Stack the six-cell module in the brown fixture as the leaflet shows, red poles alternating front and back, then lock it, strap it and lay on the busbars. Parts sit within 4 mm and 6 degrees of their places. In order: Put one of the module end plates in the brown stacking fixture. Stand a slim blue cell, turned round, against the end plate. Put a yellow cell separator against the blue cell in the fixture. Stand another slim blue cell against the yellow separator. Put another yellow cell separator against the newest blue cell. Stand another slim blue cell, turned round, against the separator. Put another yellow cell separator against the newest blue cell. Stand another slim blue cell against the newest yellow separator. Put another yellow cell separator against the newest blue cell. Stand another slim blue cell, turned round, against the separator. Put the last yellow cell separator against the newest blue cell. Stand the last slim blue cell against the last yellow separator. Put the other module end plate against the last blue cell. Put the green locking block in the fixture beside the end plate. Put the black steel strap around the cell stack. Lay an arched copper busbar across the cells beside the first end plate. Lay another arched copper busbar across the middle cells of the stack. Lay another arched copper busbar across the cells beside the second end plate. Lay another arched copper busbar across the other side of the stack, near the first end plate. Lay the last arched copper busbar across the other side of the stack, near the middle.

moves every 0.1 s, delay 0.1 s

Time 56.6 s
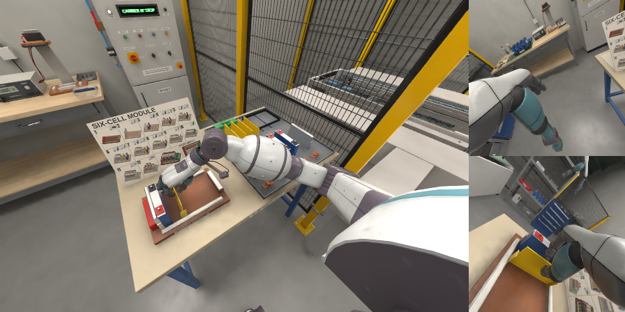C546 R444628327468594507416475451012t521542654i530573655m505575654e588615328 L342571247500600500574500433119t521513652i530370654m506370654e377495116 E472546

Rt500490500i500509500m500510500
hold
Rm500502500
hold
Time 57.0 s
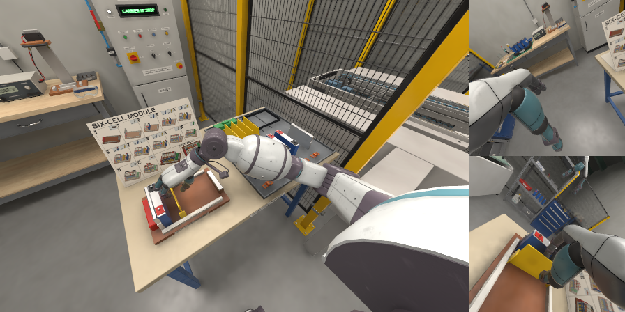C546 R444628327468594507416475451034t521531653i530585654m505586654e588615328 L342571247500600500574500433119t521513652i530370654m506370654e377495116 E472546

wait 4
R500499500
hold
R500496500
R501492500
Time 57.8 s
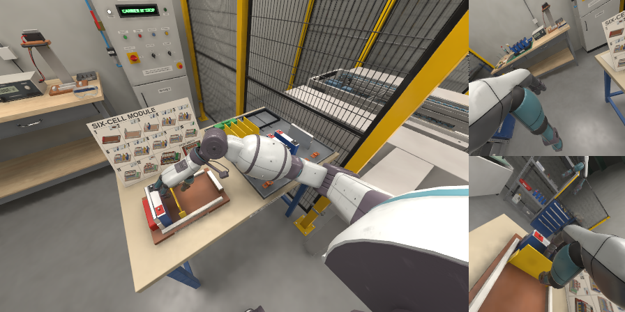C546 R444628327468594507416475451037t521529654i530586654m505587654e588615328 L342571247500600500574500433119t521513652i530370654m506370654e377495116 E472546

R504484502
R509478506500500499500
R517476511500500498500
R525479516499499497500
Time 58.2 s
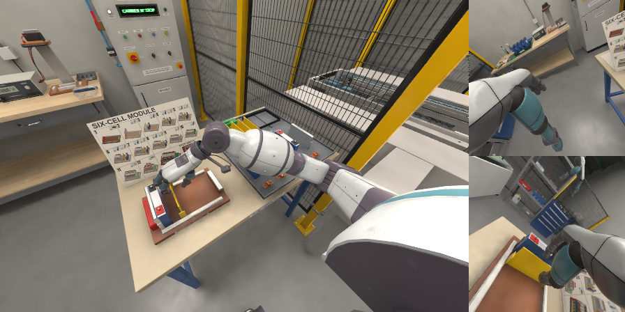C546 R446621329469595507416476451037t521529654i530586654m505587654e589612330 L342571247500600500574500433119t521513652i530370654m506370654e377495116 E472546

R531485520499499496500
R534489523498499495500
R536493524498499495500
R538494526499498495500
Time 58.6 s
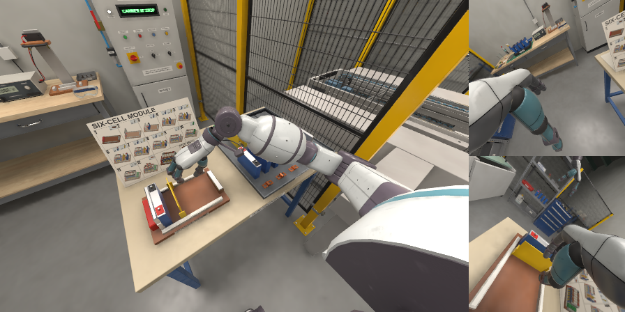C546 R459615337474596505415479451037t521529654i530586654m505587654e597605333 L342571247500600500574500433119t521513652i530370654m506370654e377495116 E472546

R541496527499498494500
R544497530498498494500
R545499530498499494500
R545501530498499494500
